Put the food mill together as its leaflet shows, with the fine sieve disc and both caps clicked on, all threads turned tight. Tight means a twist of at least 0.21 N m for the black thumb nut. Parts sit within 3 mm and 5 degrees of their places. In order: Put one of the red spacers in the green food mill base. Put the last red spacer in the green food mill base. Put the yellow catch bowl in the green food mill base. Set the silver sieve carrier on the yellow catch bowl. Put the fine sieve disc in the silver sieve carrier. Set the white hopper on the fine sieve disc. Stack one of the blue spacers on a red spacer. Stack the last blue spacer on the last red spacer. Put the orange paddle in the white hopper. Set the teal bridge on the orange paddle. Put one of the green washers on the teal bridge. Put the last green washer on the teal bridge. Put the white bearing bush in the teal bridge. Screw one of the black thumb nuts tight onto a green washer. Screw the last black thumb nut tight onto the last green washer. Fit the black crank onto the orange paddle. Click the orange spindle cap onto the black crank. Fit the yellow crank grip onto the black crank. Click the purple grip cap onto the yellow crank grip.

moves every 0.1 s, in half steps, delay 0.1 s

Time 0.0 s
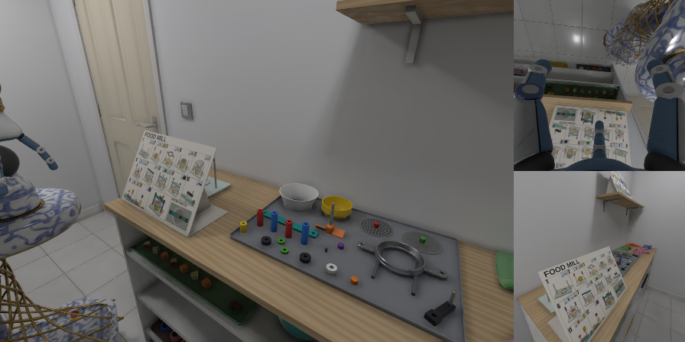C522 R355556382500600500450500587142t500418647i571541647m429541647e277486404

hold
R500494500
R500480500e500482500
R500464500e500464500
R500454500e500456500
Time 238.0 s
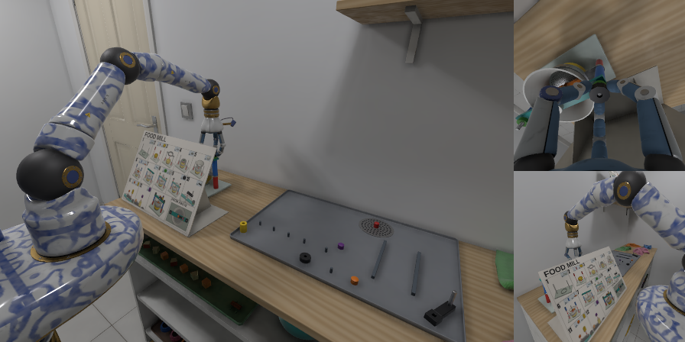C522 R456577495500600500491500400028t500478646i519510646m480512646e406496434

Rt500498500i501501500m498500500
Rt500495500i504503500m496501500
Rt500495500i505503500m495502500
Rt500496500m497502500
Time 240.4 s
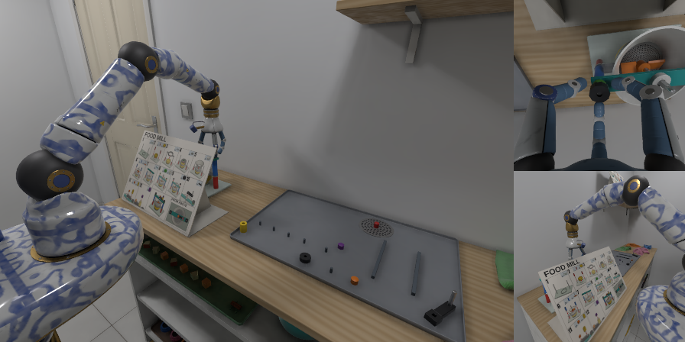C522 R456577495500600500458500591042t500470647i525514647m475514646e424493424

R500498500500382500500
R500500500500382500500
R500500500500384500500
R500500500500384500500
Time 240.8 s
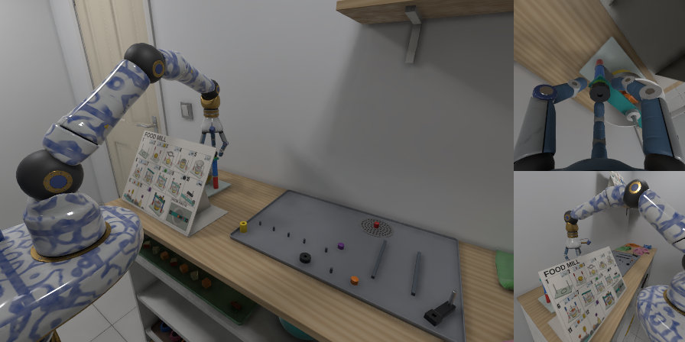C522 R456577495501600500406501535042t500470647i525514647m475514646e428494421

R500500500500388500500t500504500i498499500m502499501
R500500500500410500500t500506500i496498500m504498501
R500500500500438500500t500506500m504498500
R500498500500468500500t500505500i496498500m505497500
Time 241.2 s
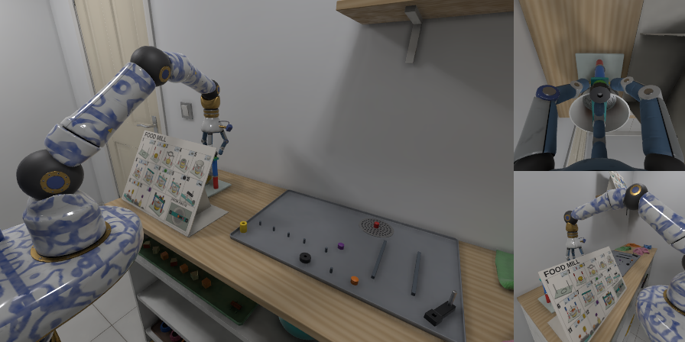C522 R456577495501600500410500457038t500474647i524514647m476513647e433496420

Rt500501500i498499500m502499500
Rt500506498i492496497m508496497
Rt500513495i485491493m516491493
R500500500500506500500t500515494i482490491m518490491
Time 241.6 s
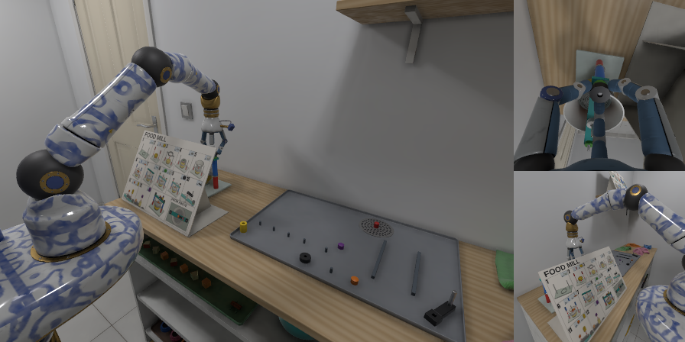C522 R456577495501600499417500445029t500478647i520512646m480511647e433496419

R500500500500538500500t500509496i488493494m513493494
R500500500500572500500t500507497i489495495m510494495
R500500500500596500500t500506497i491496496m509495496
R500500500500610500500t500505498i491497497m508495497
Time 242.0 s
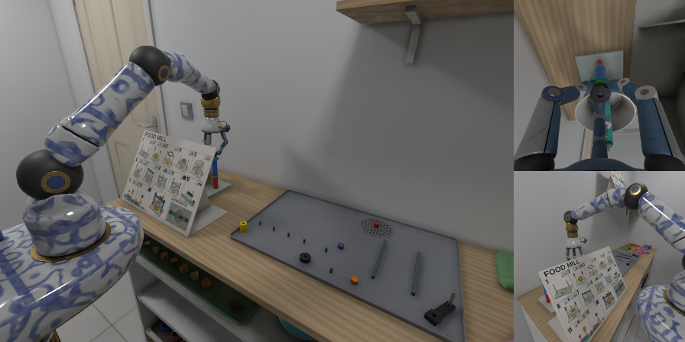C522 R456577495501600500402500479026t500480646i520511646m482511646e432496420

R500500500500616500500i491497497m507495497
R500500500500618500500i490497496
R500500500500616500500m508495496
R499500502500616500500i491497496
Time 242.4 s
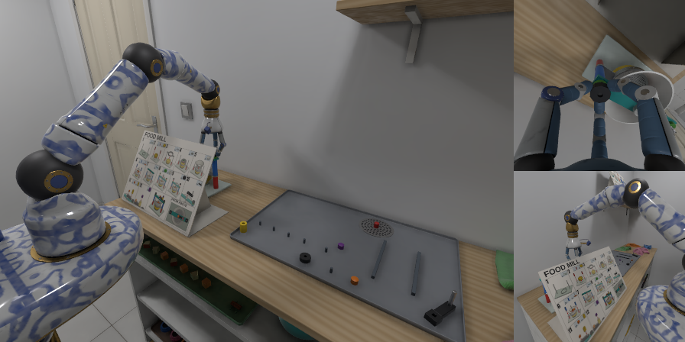C522 R456577495500600500415500553026t500480646i520511646m482511646e427494422

R499500502500618500500
R499500502500618500500
R500500500500618500500t500507497i489497496
R500500500500618500500t500508497
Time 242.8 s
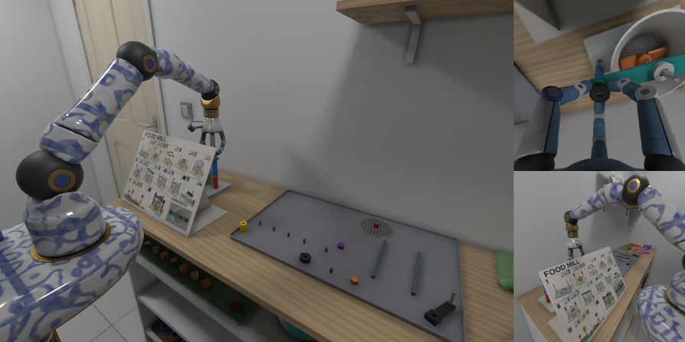C522 R456577495500600500499500600026t500479646i520510646m482510646e422493424

R499500502500616500500i489497496m509495496
R501500503500616500500
R501500503500618500500
R502500501500618500500
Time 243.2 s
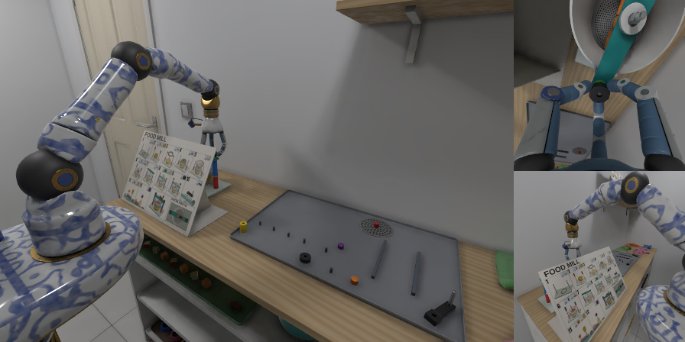C522 R456577495500600500569500573026t500479646i519510646m481510646e418493427

R502500501500616500500
R502500501500616500500
R502500501501616498500t500507497i491498497m509496496
R502500501501616498500
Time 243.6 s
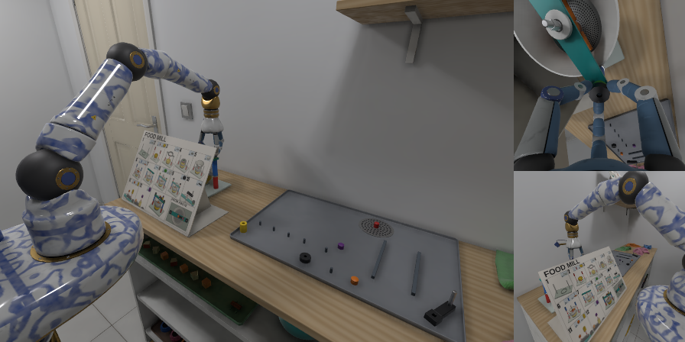C522 R456577495500600500598500482026t500479646i519510646m481510646e413493429

R502500501500618500500
R502500501500618500500
R502500501500616500500
R501500498500612500500t500505498i494497498m508497497
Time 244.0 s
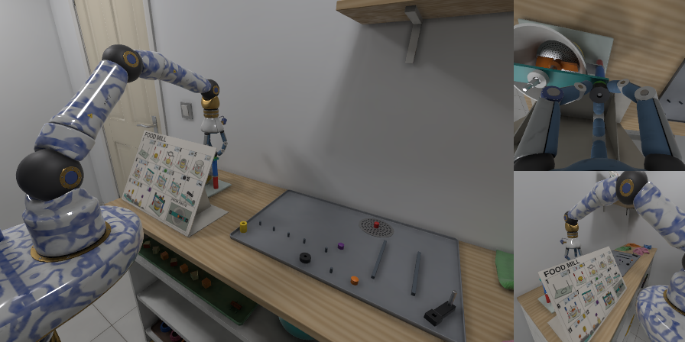C522 R456577495500600500548500412026t500480646i518511646m481510646e409494432

R501500498500590500500t500502499i498499499m503499499
R501500498500562500500t500499500i501500500m499500500
R500500500500532500500t500498500i501501500
R500500500498510499500t500498500i501501500m498500500
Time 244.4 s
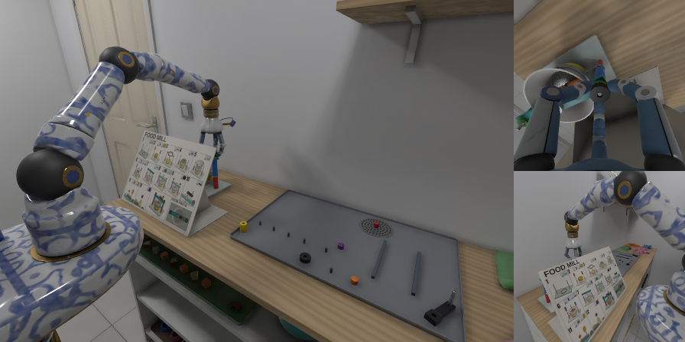C522 R456577495500600501490501400029t500479646i520511646m480511646e405495434

Rt500498500i501502500m498501500
Rt500494500i504503500m495503500
R500500500t500494500i504503500
Rt500495500i504502500
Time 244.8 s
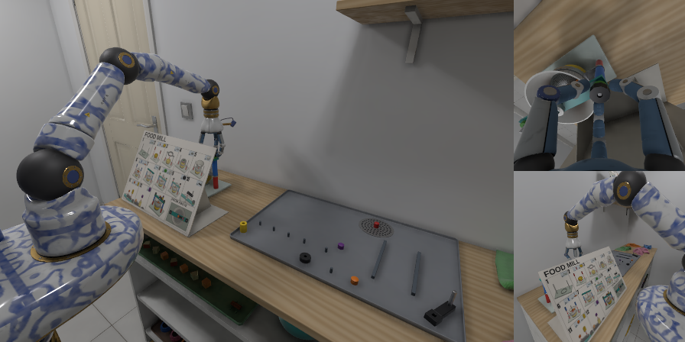C522 R456577495500600500489500401034t500476646i521513646m477512647e405496434

R500500500500494500500
R501498498500464500500m500501500
R501498498500428500500
R500498500500404500500
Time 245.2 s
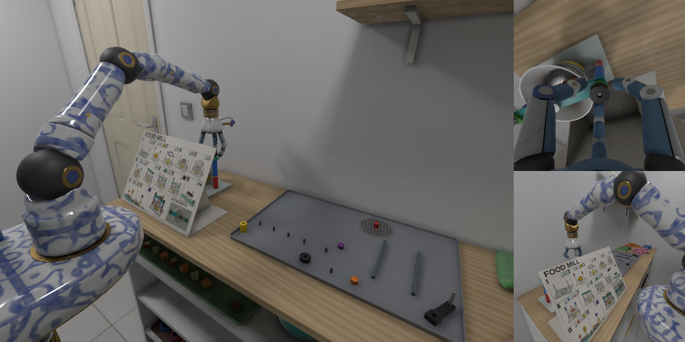C522 R456577495501600500508500400043t500471646i525515646m474514647e406495434

R500498500500390500500
R500498500500384500500
R500500500500382500500
R500500500499382502500
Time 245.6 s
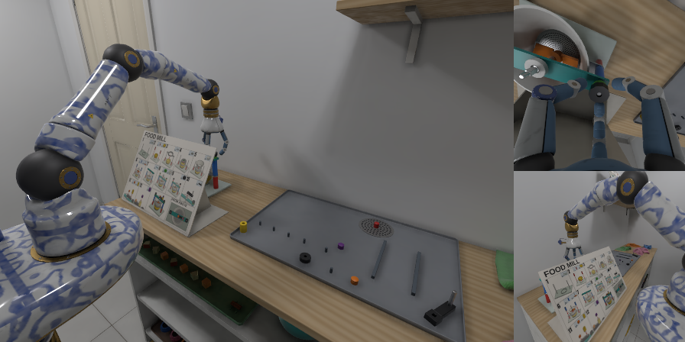C522 R456577495501600500579499439043t500471646i525515646m475515647e410494431

R500500500499384502500
R500500500500384500500
R501500498500382500500
R501498498500384500500
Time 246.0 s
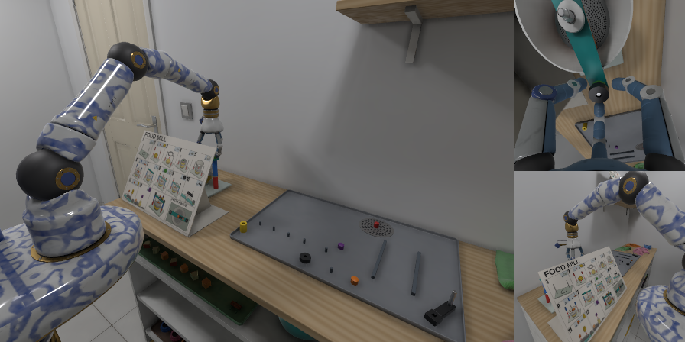C522 R456577495501600500599499512043t500471646i525515646m475515647e414493429

R502498501500384500500
R500500500499384502500
R500502500499382502500
R500500500500382500500
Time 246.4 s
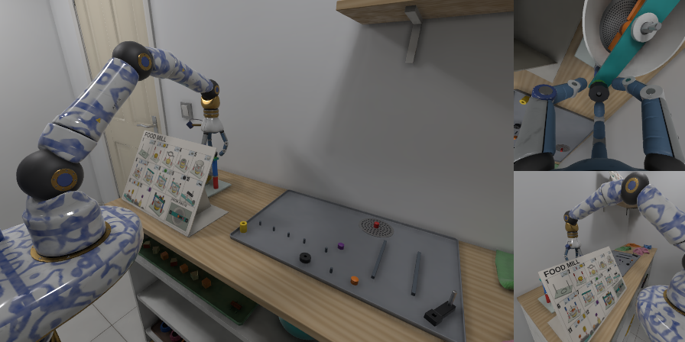C522 R456577495500600500544500590043t500471646i525515646m475515647e419493426

R500498500500384500500
R500498500500384500500
R500500500500384500500
R500500500500382500500
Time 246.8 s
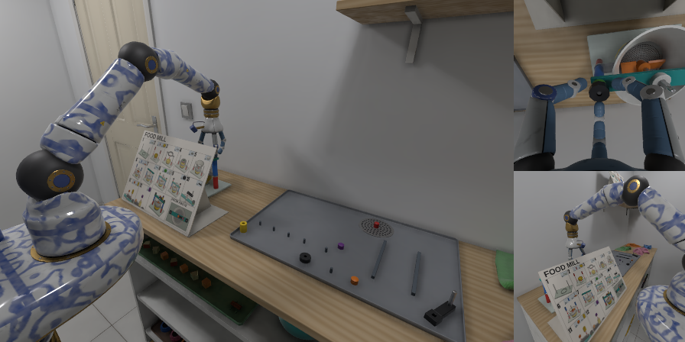C522 R456577495501600500469500595043t500471646i525515646m475515647e424493424

R501500498500382500500
R501500498500384500500
R500500500500386500500
R500500500500384500500
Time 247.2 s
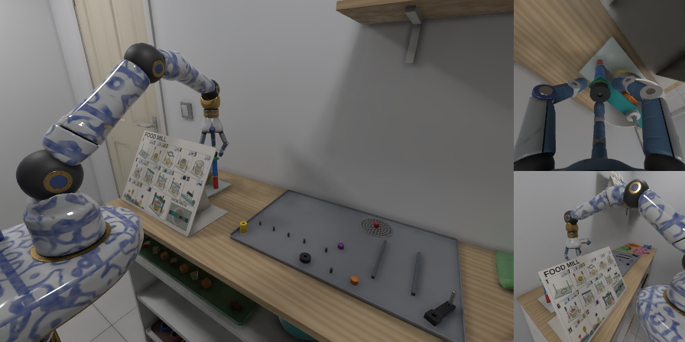C522 R456577495501600500403501525043t500471646i525515646m475515647e428494421

R500500500500388500500t500502500i498499500m502499500
R500500500500410500500t500504500i496498500m504498500
R500500500500438500500t500504500
R500500500500468500500t500504500i496497500m504497500
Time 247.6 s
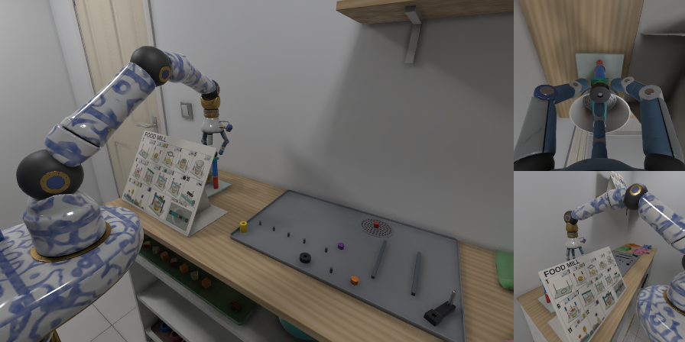C522 R456577495501600500409500458039t500473646i524514646m476514647e433496420

R500500500500490500500t500504500i496497500m504497500
Rt500504500m504498500
Rt500502499i497498498m504498498
R500498500500506500500t500508496i488493494m513493493
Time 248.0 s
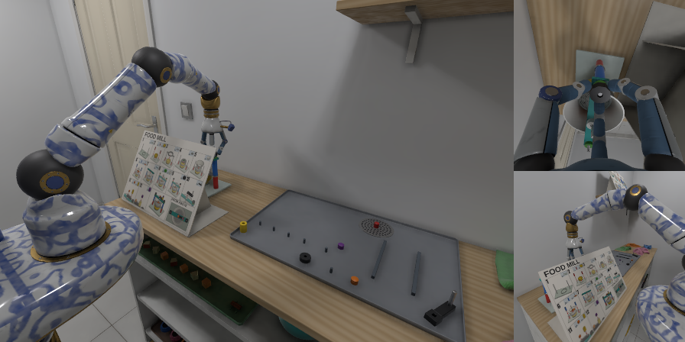C522 R456577495501600499417500445030t500478646i520512647m480511647e433496420

R500500500500536500500t500515493i480489489m521488488
R500498500500572500500t500518491i476487486m524486485
R500498500500596500500t500519491i474487484m525484484
R500498500500610500500
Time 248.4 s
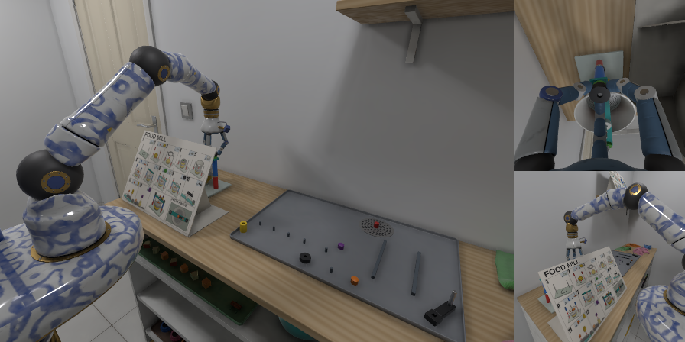C522 R456578495500600499405500470025t500480645i519509645m483511646e432496420

R500498500500614500500t500518491m523484485
R500498500500614500500i475489485m522484485
R500498500500616500500t500517491
R500498500500614500500
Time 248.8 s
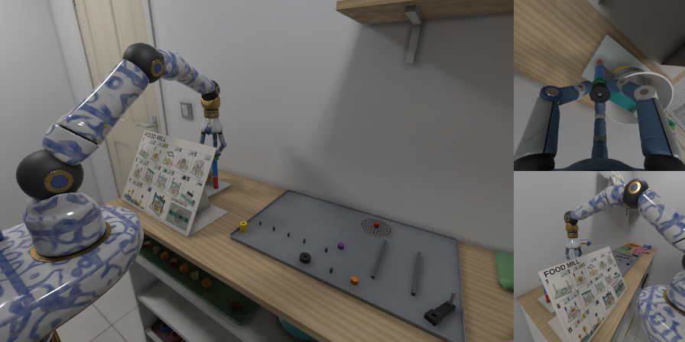C522 R456578495500600500420500560025t500480645i519509645m483511645e427494422

R500498500500616500500i476490486m521484486
R500498500500616500500
R499498502500616500500
R501498503500614500500
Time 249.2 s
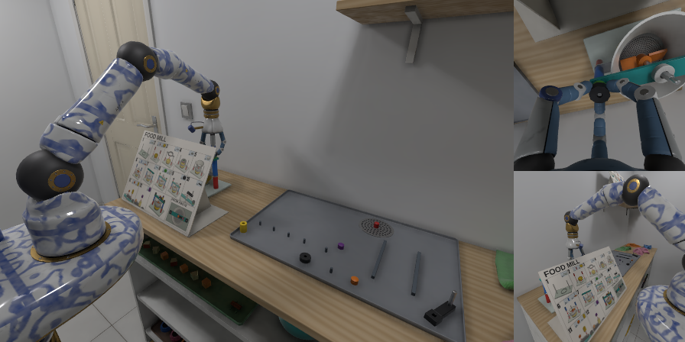C522 R456578495500600500496500600025t500480645i518509645m483511645e422493424

R502498501500614500500t500518491i475490486m522484485
R502498501500616500500
R502498501500616500500
R502498501500614500500
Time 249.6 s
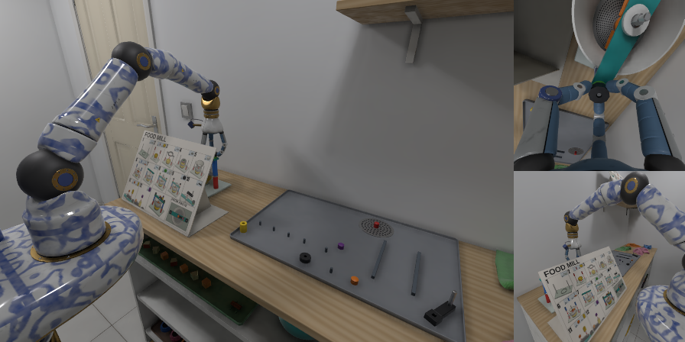C522 R456578495500600500573500568025t500479645i518509645m482510645e418493427

R500498500500616500500
R500498500500616500500
R500498500500614500500
R500498500501616498500i477490487
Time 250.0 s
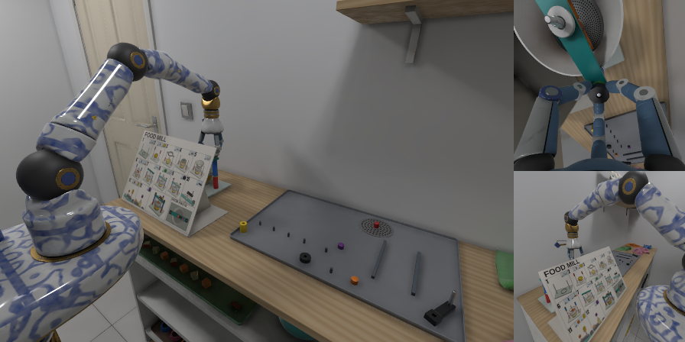C522 R456578495500600500599500487025t500479645i517509645m482510646e414493429

R500498500498616499500
R500498500500616500500
R500498500500616500500
R500498500500610500500
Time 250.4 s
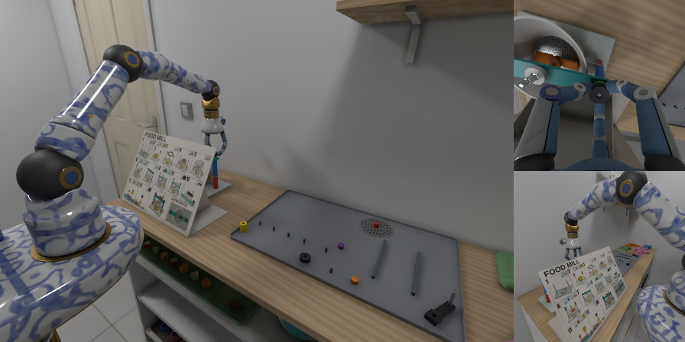C522 R456578495500600500554500416025t500480645i518509645m482511646e409494432

R502498501500588500500
R502498501500564500500i476492486m521482485
R502498501498534499500m519479485
Rt500516492i473497487m518478486
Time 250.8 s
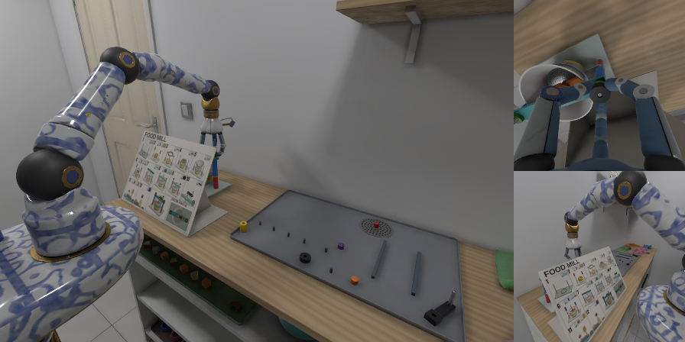C522 R456578495500600500501501400025t500480645i520506645m484514645e406495434

R503498499501502498500
hold
Rt500515492i473499487m517478486
Rt500511495i480496491m516487491
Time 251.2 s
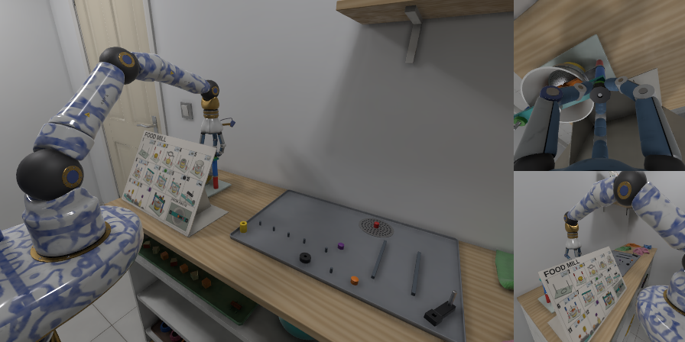C522 R456578495500600500497500400024t500481645i520506645m483512645e405495434

Rt500504499i493500498m505494498
Rt500499500i501500500m500501500
Rt500499500m499500500
Rt500498499i501501499m499500499
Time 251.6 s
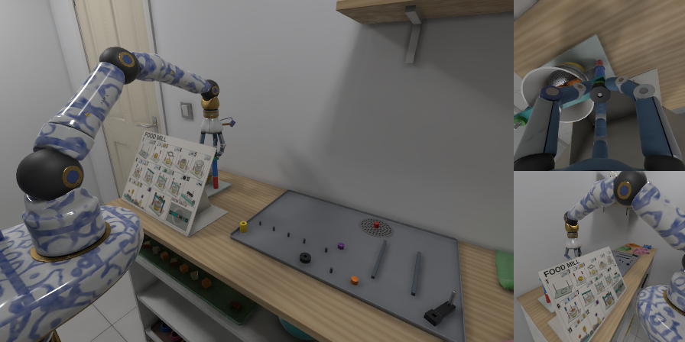C522 R456577495500600500497500400027t500480645i521506646m482513646e405495434

R500500500t500498500i502502500m499500500
Rt500495500i504504500m496502499
Rt500494501i504506501m494501500
Ri503506501
Rt500497501
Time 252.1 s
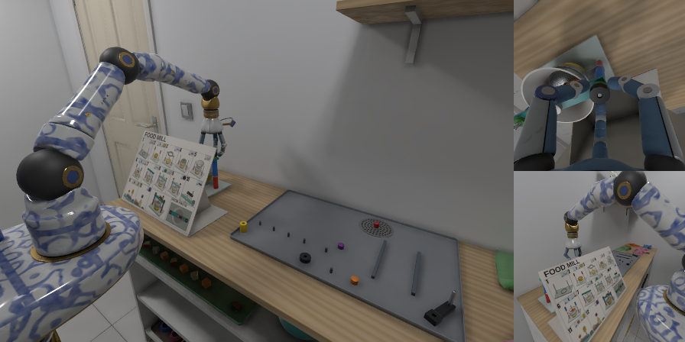C522 R456577495500600500496500400037t500474645i524510646m478515646e405496434

Ri501503501
hold
Ri500501500
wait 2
R500498500500468500500
R501498498500434500500
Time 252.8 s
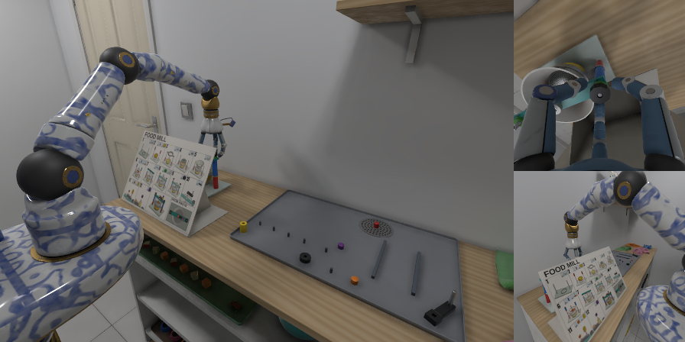C522 R456578495500600500496500400042t500471646i526514646m475515646e405496434

R501498498500414500500
R500498500500406500500t500502500i498499500m501499500
R500498500500420500500t500504500i496498500m506496500
R500500500500446500500t500504500m507495500
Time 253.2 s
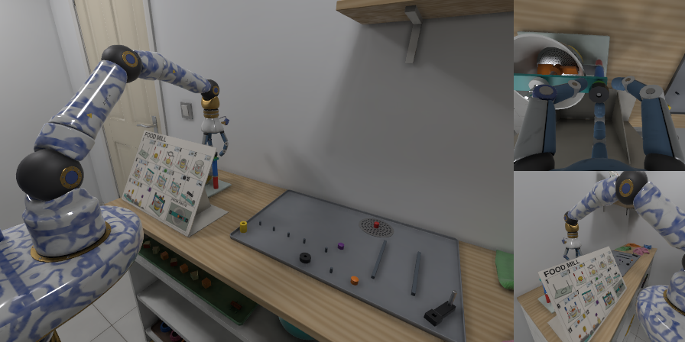C522 R456577495501600500546500411042t500471646i526514646m475515646e408494432

R500500500500472500500t500504500i496498500m503498500
Rt500504500i496498500m503498500
Rt500504500i496498500m499501500
Rt500504498i494497497m507496497
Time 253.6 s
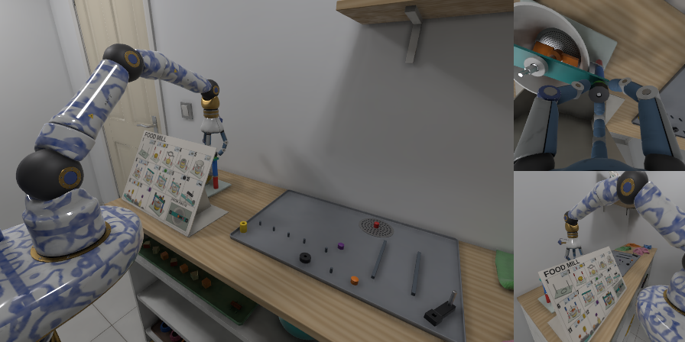C522 R456577495501600500573500432031t500477646i521512646m479512646e410494431

R500500500500506500500t500509495i488493493m515492493
R500500500500530500500t500508496i489494494
R500500500500556500500t500511495i487493493m516490492
R500500500500558500500t500513494i483493491m518487490
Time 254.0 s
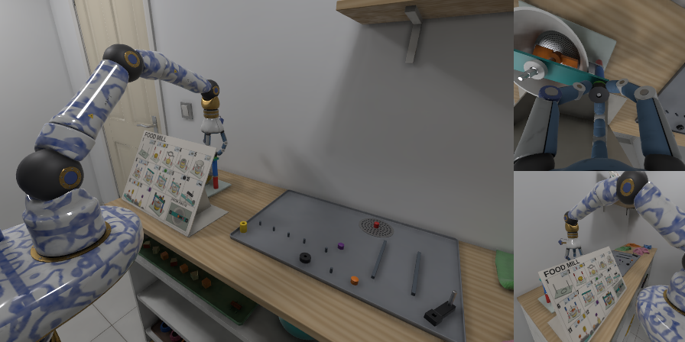C522 R456577495500600500566500425026t500479645i518509645m482512646e409494432

R502500501500546500500t500515493i478493489m519485488
R502500501500526500500t500517492i474494487m519481486
Rt500519490i470494484m520479484
Ri470495484m519477484
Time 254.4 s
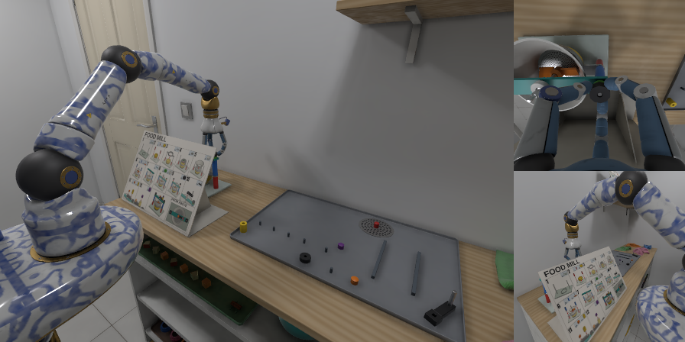C522 R456578495500600500540500408025t500480645i521505645m486514645e408495433

R504498501500502500500i470496484
Rm518477485
Ri469497484m518476484
Rt500514493i477494488m517485488
